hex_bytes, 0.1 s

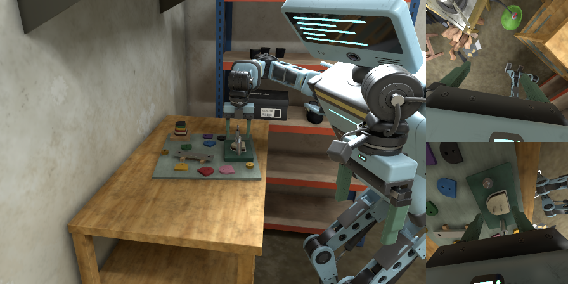R 97 484 1176, 0 100 0, 100 0 -8, 64. L 252 332 459, 0 100 0, -25 0 97, 110. Base. Camera 575, 0 40 92, 100 0 0

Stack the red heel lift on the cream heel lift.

7737BD7768017FF9DA6BE800800800800800800000800800800
